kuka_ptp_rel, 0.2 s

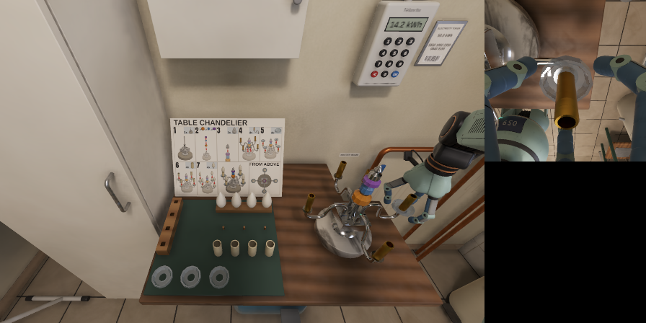R joints 32 18 92 7 61 85, 419 -257 153, 1 2 -100, -51 -86 -2, 65, tips 0 -40 146, 35 20 146, -35 20 147. Torso joints 220. Base. Head 0 41. Camera 60 210 636, 75 0 -66, 0 -100 0

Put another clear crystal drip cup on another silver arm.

PTP_REL {A1 0.15, A2 -0.84, A3 -0.96, A4 -0.09, A5 1.77, A6 0.09}
GRIP(66.9)
SET_thumb({thumb_x 0.0, thumb_y -1.1, thumb_z 0.0})
